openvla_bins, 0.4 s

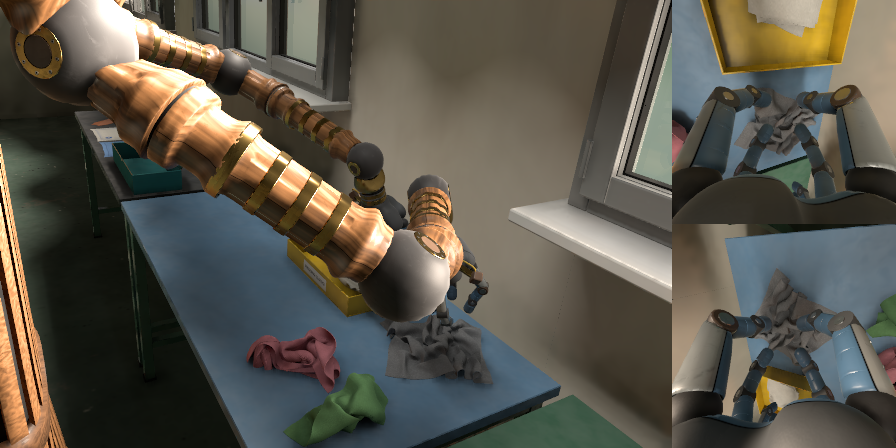R 245 176 1204, 25 81 53, -93 5 35, 56, tips 0 -38 179, 38 0 179, 0 38 179, -38 0 179. L 131 88 1395, 23 81 54, 27 -59 77, 56, tips 0 38 179, 38 0 179, 0 -38 179, -38 0 179. Base. Camera 808, 6 -91 -40

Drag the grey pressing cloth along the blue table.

128 128 128 128 128 128 74 128 128 128 128 128 128 128 128 128 128 128 128 128 128 128 128 128 128 73 128 128 128 128 128 128 128 128 128 128 128 128 131 109 128
